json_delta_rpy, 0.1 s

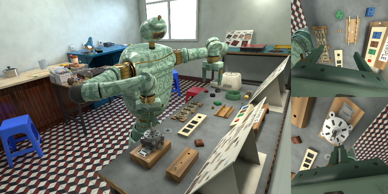R 395 -315 126, 1 1 -100, -60 -80 -1, 8. L 430 172 205, 0 1 -100, 99 -13 0, 96. Base. Camera 954 -807 581, -70 60 -39, 67 73 -8

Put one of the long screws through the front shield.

{"right": {"position": {"x": -0.5, "y": 0.1, "z": -3.0}, "grip": 0.00}}
